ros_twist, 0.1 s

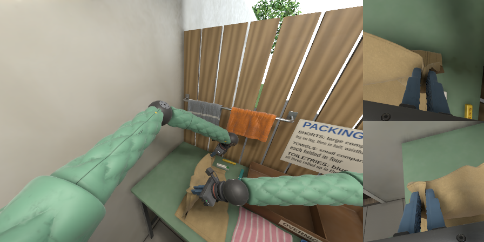R 530 48 249, 27 72 -64, 94 -35 0, 10. L 889 -34 173, 17 47 -87, 94 -35 0, 10. Base. Camera 156 19 819, 86 22 -46, 25 -97 0

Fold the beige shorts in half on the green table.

right_twist: {linear: {x: 0.000, y: 0.000, z: 0.000}, angular: {x: 0.00, y: 0.00, z: 0.00}}
right_gripper: {position: 0.005}
left_twist: {linear: {x: 0.000, y: 0.000, z: 0.000}, angular: {x: 0.00, y: 0.00, z: 0.00}}
left_gripper: {position: 0.006}
cmd_vel: {linear: {x: 0.000, y: 0.000}, angular: {z: 0.00}}
